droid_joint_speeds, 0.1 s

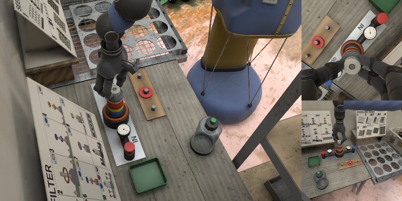R joints -21 129 10 81 -80 38 133, 665 -766 198, 0 0 -100, 79 -61 0, 30, tips 0 -28 176, 15 25 177, -15 25 177. Torso joints 455. Base. Camera 1248 -737 981, -56 9 -82, 7 100 7

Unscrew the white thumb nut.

[0.04, 0.14, -0.24, 0.05, 0.24, 0.15, -1.76, 0.91, 0.000, 0.012, 0.001, 0.000, -0.011, 0.000, 0.000, -0.011, 0.000, 0.000, 0.000, 0.000, 0.00]
